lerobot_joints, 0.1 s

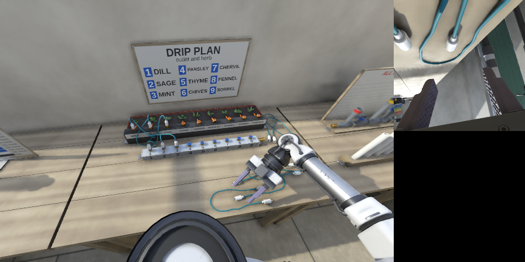R joints 111 91 -102 113 -43 102 -113, 419 -204 62, -35 74 -57, -90 -43 0, 58. Torso joints 583. Base. Head -9 46. Camera 249 -12 575, 68 -11 -72, -15 -99 0
{"j1.pos": 110.8, "j2.pos": 90.9, "j3.pos": -101.8, "j4.pos": 112.9, "j5.pos": -43.1, "j6.pos": 101.9, "j7.pos": -112.7, "grip.pos": 53, "t1.pos": 582.9, "forward.pos": 0.0, "left.pos": 0.0, "turn_left.pos": 0.0, "pan.pos": -8.9, "tilt.pos": 46.4}

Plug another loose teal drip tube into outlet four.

{"j1.pos": 110.1, "j2.pos": 89.5, "j3.pos": -103.2, "j4.pos": 112.4, "j5.pos": -45.1, "j6.pos": 101.7, "j7.pos": -113.5, "grip.pos": 29, "t1.pos": 582.8, "forward.pos": 0.0, "left.pos": -0.2, "turn_left.pos": 0.0, "pan.pos": -8.9, "tilt.pos": 46.4}
